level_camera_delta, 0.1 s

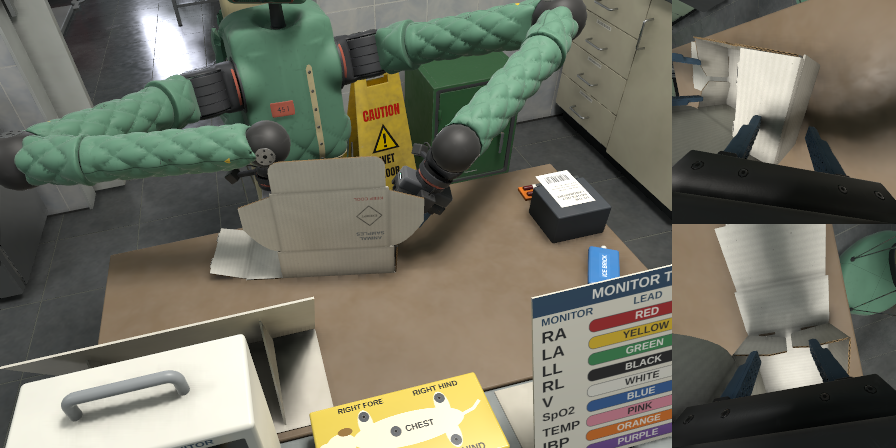R -174 749 838, 0 100 -1, -5 1 100, 68. L 63 749 831, -54 84 0, 84 54 -1, 62. Base. Camera 832, -6 67 74, 100 8 0

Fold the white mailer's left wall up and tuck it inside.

R499512502501500500501 L485500500500500484499 B500500500
